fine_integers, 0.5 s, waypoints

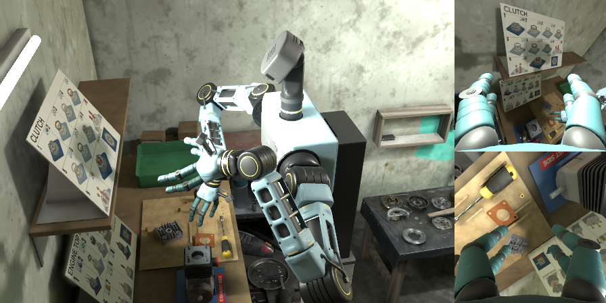R 321 -131 179, 32 12 -94, 55 78 29, 67, tips 19 -42 131, 19 41 131, -19 42 131, -19 -42 131. L 384 203 640, 74 -59 -32, -54 -81 23, 112, tips 19 66 131, 19 -66 131, -19 -66 131, -19 66 131. Base. Camera 399 1167 1305, -11 -83 -55, -99 16 -3
32083,-13118,17921,8998,27034,3148,6658,1866,-4170,13111,1857,4108,13144,-1857,4171,13147,-1857,-4154,13132,38378,20273,63987,21548,-4638,14102,11170,1856,6612,13103,1857,-6616,13100,-1857,-6616,13100,-1857,6616,13100,0,0,0

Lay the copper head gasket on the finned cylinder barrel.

31187,-18069,5952,1577,30009,-2,6876,1866,-4224,13109,1857,4227,13140,-1857,4293,13143,-1857,-4275,13155,38489,20304,63958,21561,-4641,14110,11170,1856,6612,13103,1857,-6616,13100,-1857,-6616,13100,-1857,6616,13100,-15,3,-1
